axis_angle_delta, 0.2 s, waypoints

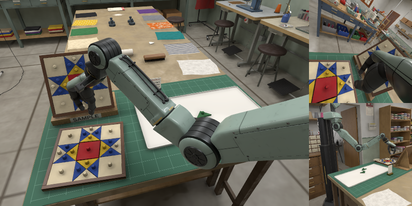R 779 132 141, -1 1 -100, 98 22 -1, 13, tips 20 34 149, 20 79 150, 8 53 89, -14 48 80. Base. Camera 245 339 583, 53 -57 -63, -73 -69 0

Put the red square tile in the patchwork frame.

position: 2.4 -1.8 1.5; rotation: -0.43 -0.53 -0.73 0.5; gripper: 1.3; thumb: 0.0 0.0 0.0; index: 0.0 0.0 0.0; middle: 0.0 0.0 0.0; ring: 0.0 0.0 -0.1
base: 0.0 0.0 0.0
